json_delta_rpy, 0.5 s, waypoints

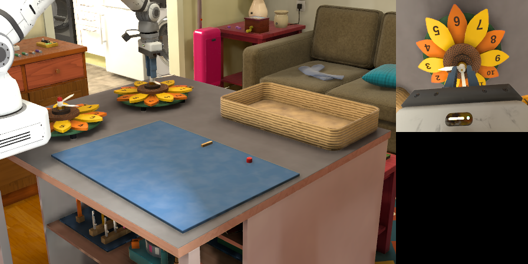R 712 93 104, 0 0 -100, 30 95 0, 23. Base. Camera -577 -1378 625, 67 65 -36, 69 -73 -2

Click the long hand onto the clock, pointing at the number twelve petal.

{"arm": {"position": {"x": -0.2, "y": -0.4, "z": -4.9}, "grip": 0.22}, "base": {"forward": -0.1, "left": 0.0, "turn_left": 0.0}}
